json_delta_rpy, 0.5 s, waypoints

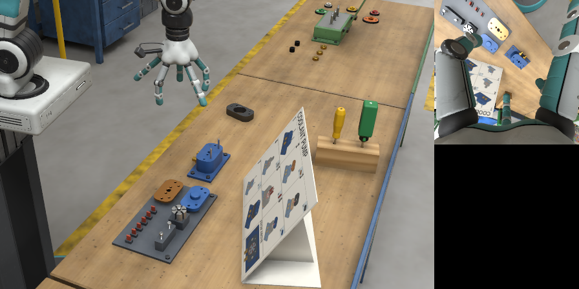R 496 66 325, 0 0 -100, 35 94 0, 131, tips 0 -74 147, 113 -37 129, 43 59 147, -43 59 147, -113 -37 129. Base. Camera 942 -1192 1020, -21 81 -55, 96 27 3

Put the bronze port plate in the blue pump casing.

{"arm": {"position": {"x": -4.6, "y": -30.9, "z": -65.9}, "rotation": {"roll": -0.1, "pitch": -0.3, "yaw": -21.0}, "grip": 0.61, "thumb": {"thumb_x": 0.0, "thumb_y": 12.9, "thumb_z": 0.0}, "index": {"index_x": 0.4, "index_y": -0.2, "index_z": -0.1}, "middle": {"middle_x": -12.5, "middle_y": -17.1, "middle_z": 0.0}, "ring": {"ring_x": 12.5, "ring_y": -17.1, "ring_z": 0.0}, "little": {"little_x": -0.4, "little_y": -0.2, "little_z": -0.1}}}
